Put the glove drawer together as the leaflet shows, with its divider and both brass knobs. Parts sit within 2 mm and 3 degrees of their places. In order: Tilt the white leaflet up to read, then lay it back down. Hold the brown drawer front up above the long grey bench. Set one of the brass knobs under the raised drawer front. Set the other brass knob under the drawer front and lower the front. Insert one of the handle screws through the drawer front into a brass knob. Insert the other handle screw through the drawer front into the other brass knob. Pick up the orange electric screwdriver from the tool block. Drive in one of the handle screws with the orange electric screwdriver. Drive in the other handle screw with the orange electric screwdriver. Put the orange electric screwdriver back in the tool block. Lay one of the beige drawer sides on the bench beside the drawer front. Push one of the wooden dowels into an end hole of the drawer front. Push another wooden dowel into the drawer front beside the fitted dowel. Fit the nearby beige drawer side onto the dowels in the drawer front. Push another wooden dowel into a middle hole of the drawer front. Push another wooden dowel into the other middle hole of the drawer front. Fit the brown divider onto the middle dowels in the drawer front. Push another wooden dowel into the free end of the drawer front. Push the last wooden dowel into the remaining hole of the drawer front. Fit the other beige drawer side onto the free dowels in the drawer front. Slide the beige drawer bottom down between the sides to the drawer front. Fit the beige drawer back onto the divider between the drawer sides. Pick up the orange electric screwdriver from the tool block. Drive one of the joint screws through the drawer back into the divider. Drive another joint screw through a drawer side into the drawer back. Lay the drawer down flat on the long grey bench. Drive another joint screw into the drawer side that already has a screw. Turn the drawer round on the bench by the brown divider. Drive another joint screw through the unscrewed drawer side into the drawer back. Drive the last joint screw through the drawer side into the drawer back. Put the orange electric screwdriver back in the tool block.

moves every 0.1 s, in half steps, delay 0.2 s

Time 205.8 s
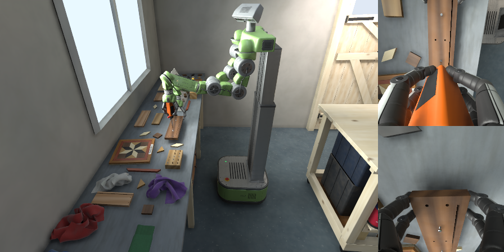C531 R467718649497596473599500489089t519446648i518551647m482551647r482446647e543661688 L461679597501600504599499489014t519515644i518485645m482480646r482520646e535636601

Li503542470m502549462r502451462
Li503542470m502549462r502451462
Li503542470m502549462r502451462
Li503542470m502549462r502451462
Re499486501 Li503542470m502549462r502451462
L503504500i503542470m502549461r502451462
L501512499i503542470m502549461r502451462
L504514499i503542470m502549461r502451462
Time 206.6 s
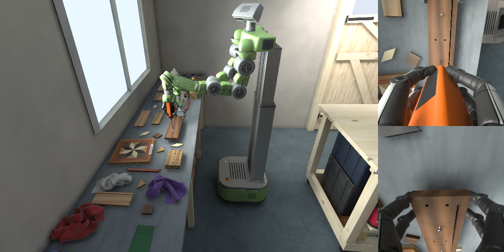C531 R467717649497596473599500489089t519446648i518551647m482551647r482446647e543660688 L460678597501600504599499489014t519515644i518485645m482480646r482520646e535635601

L503504500i503542470m502549461r502451462
L503502503i503542470m502549461r502451462
L503502503i503542470m502549461r502451462
L503502503i503542470m502549461r502451462
L504502502i503542470m502549461r502451462
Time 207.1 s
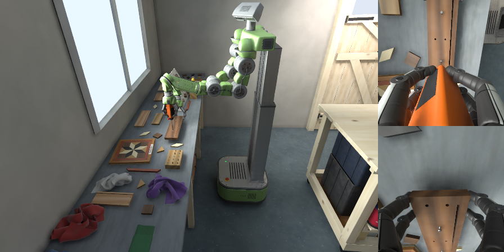C531 R467718649497596473599500489089t519446648i518551647m482551647r482446647e544660688 L460682596501600504599499489014t519515644i518485645m482480646r482520646e535637600

Li503542470m502549461r502451462
L503504500i503542470m502549461r502451462
Li503542470m502549461r502451462
Li503542470m502549461r502451462
Li503542470m502549461r502451462
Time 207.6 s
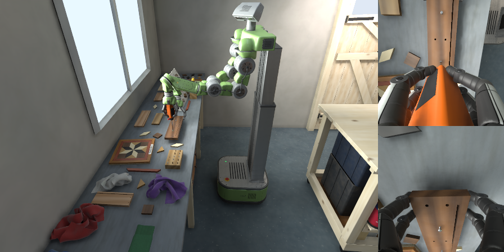C531 R467717649497596473599500488089t519446648i518551647m482551647r482446647e543660688 L461682596501600504599500489014t519515644i518485645m482480646r482520646e535638600

Li503542470m502549461r502451462
Li503542470m502549461r502451462
Li503542470m502549461r502451462
L503498500i503542470m502549461r502451462
L503496500i503542470m502549461r502451462
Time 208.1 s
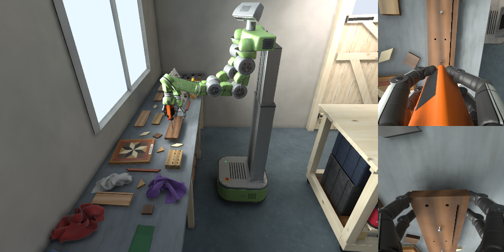C531 R467717649497596473599500489089t519446648i518551647m482551647r482446647e543660688 L460683596501600504599499489014t519515644i518485645m482480646r482520646e535638600

L500496500i503542470m502549461r502451462
Li503542470m502549461r502451462
L501496504i503542470m502549461r502451462
Li503542470m502549461r502451461
L504496504i503542470m502549461r502451461
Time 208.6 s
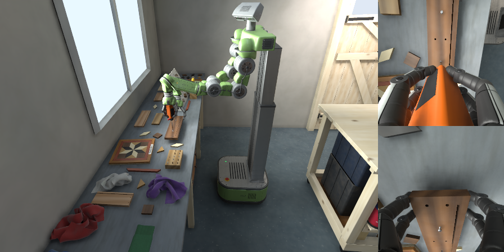C531 R467718649497596473599500489089t519446648i518551647m482551647r482446647e543660688 L460683596501600504599499489014t519515644i518485645m482480646r482520646e535638600

L504496502i503542470m502549461r502451461
L506496500i503542470m502549461r502451461
Li503542470m502549461r502451461
L503496500i503542470m502549461r502451461
Li503542470m502549461r502451461
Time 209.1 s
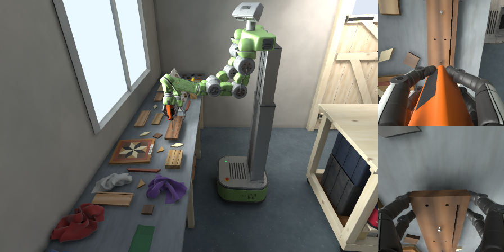C531 R467718649497596473599500489089t519446648i518551647m482551647r482446647e544660688 L461683596501600504599499489014t519515644i518485645m482480646r482520646e535638601

L501496499i503542470m502549461r502451461
L503498500i503542470m502549461r502451461
L503500503i503542470m502549461r502451461
Li503542470m502549461r502451461
Li503542470m502549461r502451461
